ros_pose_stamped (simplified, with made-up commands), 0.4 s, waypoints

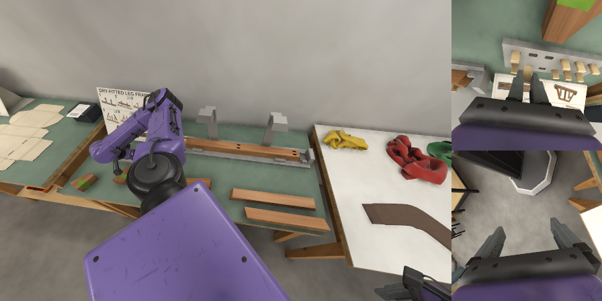R 323 -263 244, -37 4 -93, 88 34 -34, 94. L -1 715 89, 35 40 -85, -70 71 5, 18. Base. Head 52 54. Camera 94 58 751, 36 46 -81, 79 -62 0
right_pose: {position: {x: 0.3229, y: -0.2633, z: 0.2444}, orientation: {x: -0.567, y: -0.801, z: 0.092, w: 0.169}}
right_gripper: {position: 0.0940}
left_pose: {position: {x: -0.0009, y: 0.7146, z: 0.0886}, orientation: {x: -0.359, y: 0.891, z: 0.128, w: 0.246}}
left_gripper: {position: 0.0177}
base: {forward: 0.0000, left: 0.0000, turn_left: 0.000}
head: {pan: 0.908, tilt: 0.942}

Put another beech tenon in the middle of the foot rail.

right_pose: {position: {x: 0.3233, y: -0.2636, z: 0.2444}, orientation: {x: -0.567, y: -0.801, z: 0.092, w: 0.169}}
left_pose: {position: {x: 0.1421, y: 0.6485, z: 0.1269}, orientation: {x: -0.368, y: 0.801, z: 0.382, w: 0.279}}
left_gripper: {position: 0.0000}
base: {forward: 0.0002, left: 0.0000, turn_left: 0.000}
